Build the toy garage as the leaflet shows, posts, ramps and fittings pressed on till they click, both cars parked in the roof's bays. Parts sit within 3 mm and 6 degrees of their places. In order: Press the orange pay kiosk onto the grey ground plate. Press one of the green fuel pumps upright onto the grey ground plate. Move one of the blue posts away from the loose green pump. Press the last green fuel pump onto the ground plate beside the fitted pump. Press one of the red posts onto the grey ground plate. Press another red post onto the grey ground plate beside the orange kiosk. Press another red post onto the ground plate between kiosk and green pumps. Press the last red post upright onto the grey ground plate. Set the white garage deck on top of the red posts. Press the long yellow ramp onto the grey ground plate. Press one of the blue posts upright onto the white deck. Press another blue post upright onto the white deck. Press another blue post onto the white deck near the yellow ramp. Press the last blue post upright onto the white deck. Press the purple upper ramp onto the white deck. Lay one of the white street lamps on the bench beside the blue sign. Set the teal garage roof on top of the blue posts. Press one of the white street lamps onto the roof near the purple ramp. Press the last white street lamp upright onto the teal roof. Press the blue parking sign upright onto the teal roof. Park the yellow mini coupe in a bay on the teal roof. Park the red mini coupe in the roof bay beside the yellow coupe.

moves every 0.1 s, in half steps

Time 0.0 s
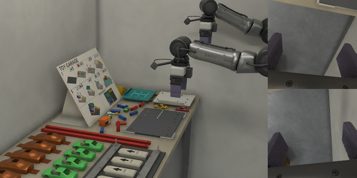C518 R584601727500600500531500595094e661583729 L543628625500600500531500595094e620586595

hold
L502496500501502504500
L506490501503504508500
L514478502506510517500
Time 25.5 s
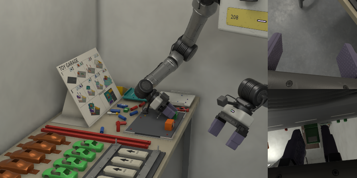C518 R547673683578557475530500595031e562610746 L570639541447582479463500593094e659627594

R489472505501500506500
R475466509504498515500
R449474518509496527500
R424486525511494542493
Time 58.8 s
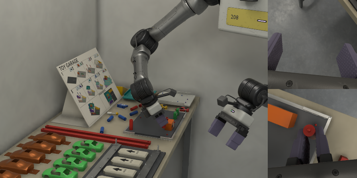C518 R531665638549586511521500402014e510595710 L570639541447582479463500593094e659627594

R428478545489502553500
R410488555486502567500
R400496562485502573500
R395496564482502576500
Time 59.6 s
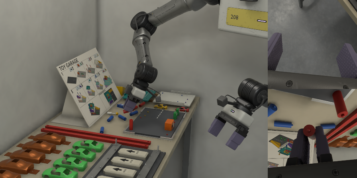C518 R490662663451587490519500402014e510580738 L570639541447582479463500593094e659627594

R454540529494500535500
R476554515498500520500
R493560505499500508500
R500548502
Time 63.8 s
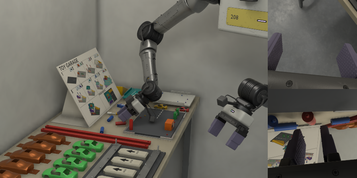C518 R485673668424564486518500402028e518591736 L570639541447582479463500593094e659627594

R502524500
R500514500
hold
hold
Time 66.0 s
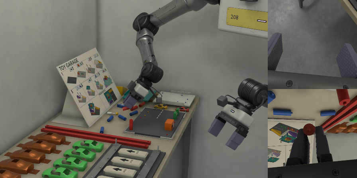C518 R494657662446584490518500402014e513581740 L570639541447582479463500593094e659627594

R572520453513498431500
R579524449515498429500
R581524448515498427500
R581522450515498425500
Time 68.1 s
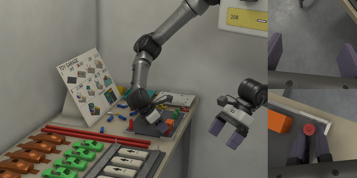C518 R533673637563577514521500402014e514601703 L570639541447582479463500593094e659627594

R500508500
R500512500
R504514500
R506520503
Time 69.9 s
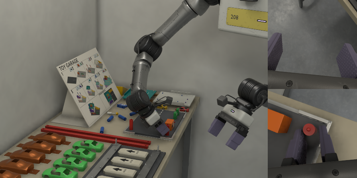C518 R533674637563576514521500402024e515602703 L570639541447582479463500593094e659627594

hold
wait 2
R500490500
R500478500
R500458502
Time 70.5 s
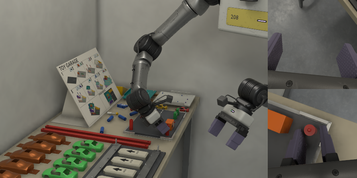C518 R533672637563576514521500402025e514601703 L570639541447582479463500593094e659627594

R498446504500504502500
R492446513499514508500e479468542
R487456527498526516503
R476478543499540524500
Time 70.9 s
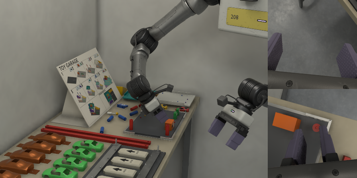C518 R532661640559581506510500401025e510594713 L570639541447582479463500593094e659627594

R471498557500554530500
R466510564504562535500
R461516570509564537500
R459516569514566536500
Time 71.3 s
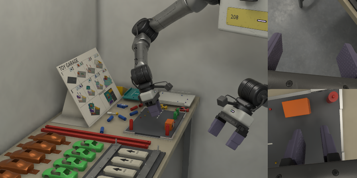C518 R524662654534593489466501406028e512586733 L570639541447582479463500593094e659627594

R461516574518566534500
R462514576522566531500
R462514578527568529500
R462514578531568526500
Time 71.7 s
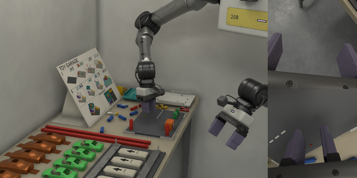C518 R517665668509599493429501429028e515580744 L570639541447582479463500593094e659627594

R464514580534566522500
R466512580536566517500
R468512583537568513500
R472512581539568509500
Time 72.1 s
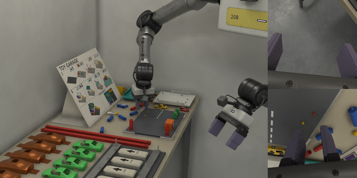C518 R508668688496598522402501480028e517579747 L570639541447582479463500593094e659627594

R474512581540566503500
R474510579539566497500
R476508578539566493500
R479506568533558490500
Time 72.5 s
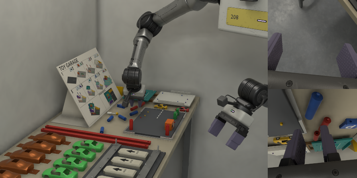C518 R503670706515587548405500530028e517581746 L570639541447582479463500593094e659627594

R485506557528550487500
R489504541519536490500
R493502523511520495500
R497502510504508497500
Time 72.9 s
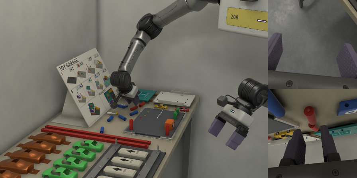C518 R500671715536577553417500556028e517583744 L570639541447582479463500593094e659627594

hold
R500500498500500500500
hold
R500502500
R500508500
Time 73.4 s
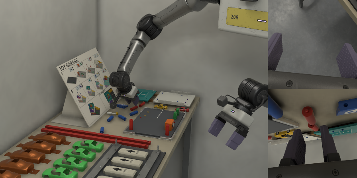C518 R500671716537576553418500557028e517583743 L570639541447582479463500593094e659627594

R500516500
R502524500
R502530500500500502500
R500524500
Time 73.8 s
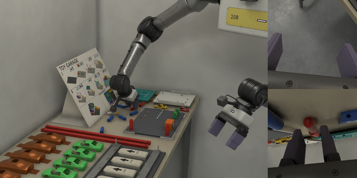C518 R500676716536577553418500557028e518587741 L570639541447582479463500593094e659627594

R500514500
hold
hold
R500500500500500500472
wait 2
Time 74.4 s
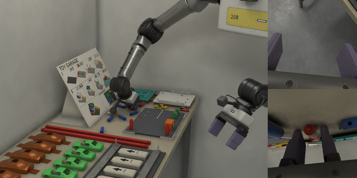C518 R500678716536577553418500557028e519588741 L570639541447582479463500593094e659627594

hold
hold
hold
hold
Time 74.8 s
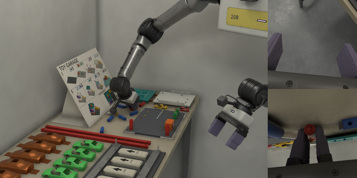C518 R500678716536577553418500557014e519588741 L570639541447582479463500593094e659627594

hold
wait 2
R500490500
R500478500
R500458502
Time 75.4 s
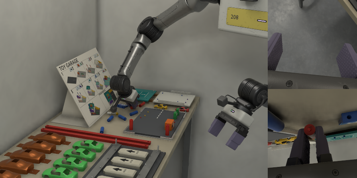C518 R500676716536577553418500557014e518586742 L570639541447582479463500593094e659627594

R500440502
R500430500502498502500
R504430499503498506500
R515452496508496519500
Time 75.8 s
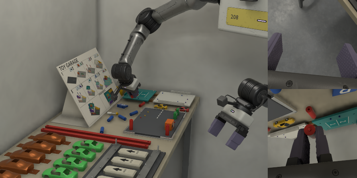C518 R501660716531577555417494556014e516576748 L569639541447582479463500593094e659627594

R523480493514492532500
R532510484514490548500
R537530474511490560500
R543534465502490563500
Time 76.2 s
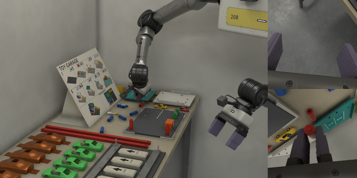C518 R507662712502578563421463548014e518579749 L569639541447582479463500593094e659627594

R544530457492490562500
R542522453483492556500
R542516451475492551500
R543508449469494542500
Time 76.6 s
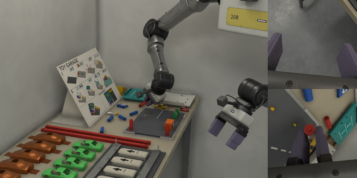C518 R518667701461577551442437551014e525589747 L570639541447582479463500593094e659627594

R545502449465498536500
R543496449462500534500
R545494449458502531500e526522501
R547488449454504529500
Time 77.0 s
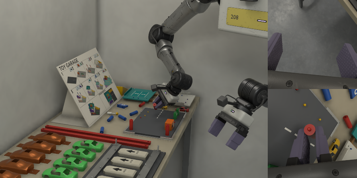C518 R528666689442577527458443571014e532595747 L570639541447582479463500593094e659627594

R549482448450506526500
R557474447445508521500
R559468447439508517500
R557470451438510514500
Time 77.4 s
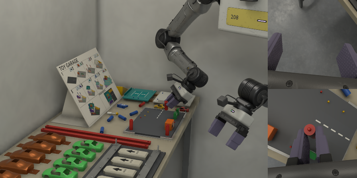C518 R540660678432573499470473592014e540599749 L570639541447582479463500593094e659627594

R552480456442512513500e540520503
R540504467456510511500e535522494
R525528479471508508500e531522490
R511546489485504504500e524520489
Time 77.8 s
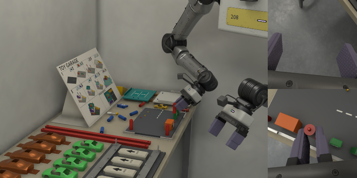C518 R547663671426565484478499598014e549604748 L570639541447582479463500593094e659627594

R502554496496502501500e514516486
R498542500
R498526502
R500512502
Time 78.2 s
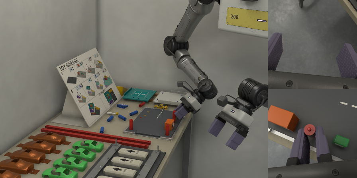C518 R547671671425564484479500598014e551606746 L570639541447582479463500593094e659627594

hold
hold
R502504500
R504506500500500502500
R504506500
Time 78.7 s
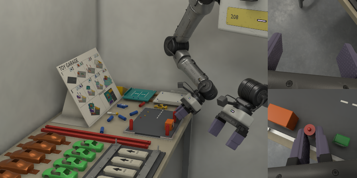C518 R548671671425564484479500598014e552607746 L570639541447582479463500593094e659627594

R502504500
R500506500
R500508500
R498510500
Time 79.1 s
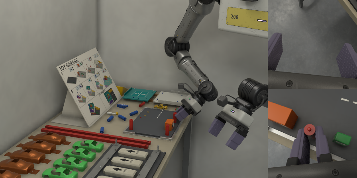C518 R548673671425564484479500598014e552607745 L570639541447582479463500593094e659627594

R496512500
R494518499
R492522499
R494522497
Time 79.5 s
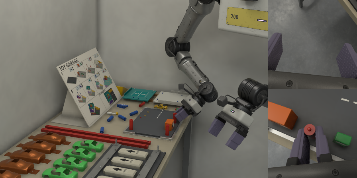C518 R548673671424562483479500598014e553608745 L570639542447582479463500593094e659627594

hold
R498512500
R500504500
R500502500
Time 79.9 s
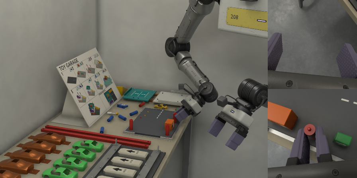C518 R548673671424562483479500598014e553608745 L569639541447582479463500593094e659627594

hold
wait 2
R500502500500500498511
hold
hold
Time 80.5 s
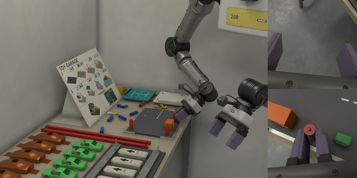C518 R548673671424563483479500598014e553607745 L570639541447582479463500593094e659627594

hold
hold
hold
hold
hold
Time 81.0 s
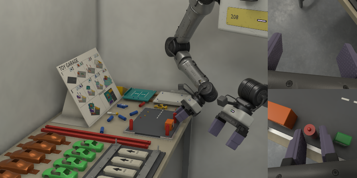C518 R548673671425564484479500598025e553607745 L570639541447582479463500593094e659627594

R500492500
R500482500
R500466500
R498452500500498500500e482486512
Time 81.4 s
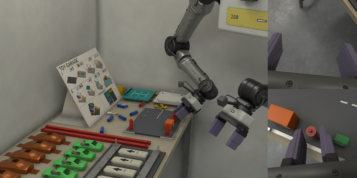C518 R548669671425564484479500598025e552606747 L570639541447582479463500593094e659627594

R490446497500490502500e470478514
R478448495497480506503e462470517
R465462492497466512500e449456520
R453476488494456515500
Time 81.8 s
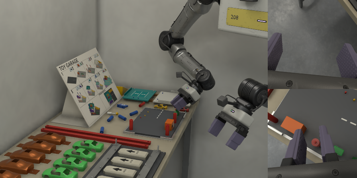C518 R544659670426560471464500593025e543599750 L570639541447582479463500593094e659627594

R449488488492452515500
R453496490493456511500
R469500492495468507500
R482500496497480506500
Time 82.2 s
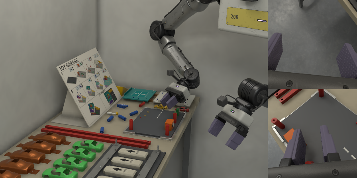C518 R534657668433552446437500578028e533589754 L569639541447582479463500593094e659627594

R492500497498490502500
hold
hold
hold
hold
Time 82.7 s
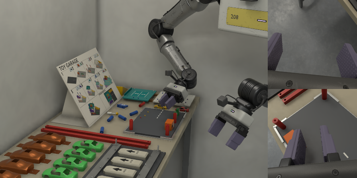C518 R533657667435551443434500575028e532588754 L570639541447582479463500593094e659627594

L500498500
R500498500e494508501 Le496512498
Re492512503 Le493524493
Re491516505 Le491528491
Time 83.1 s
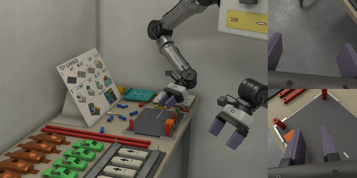C518 R533657667435551443434500575028e531589754 L570639541447582479463500593094e658630593

Re491516507 Le489530491
Re491518507 Le489534489
R500498500500500502500e491520507 Le487536488
Re491520507 Le486536486
